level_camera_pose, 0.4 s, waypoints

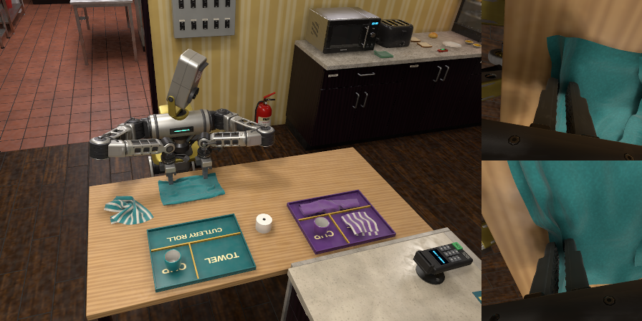R -293 1165 1427, 1 100 0, 30 0 -95, 9. L -130 1165 1482, 0 100 0, 29 0 -96, 11. Base. Camera 1178, 2 58 81, 100 -4 0
R427791607501600500530500405009 L467791620500600500529500404011 B500500500

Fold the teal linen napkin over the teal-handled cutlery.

R427792605501600500529500404000 L468792619500600500530500404006
